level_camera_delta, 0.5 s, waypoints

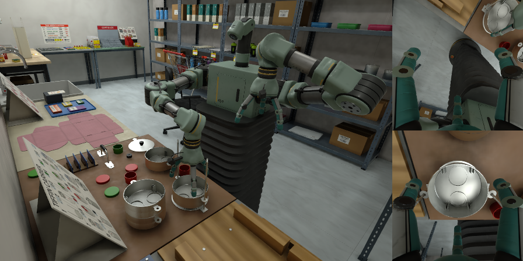R 0 557 723, 0 100 -1, -16 1 99, 142, tips 0 -80 148, 69 40 147, -69 40 147. L 238 313 765, 0 100 0, -98 0 -18, 142, tips 0 82 147, 71 -41 147, -71 -41 147. Base. Camera 1499, 2 43 90, 100 -4 0

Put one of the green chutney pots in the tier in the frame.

R499453501500500500480t500512499i491495500m511494499 L500500500
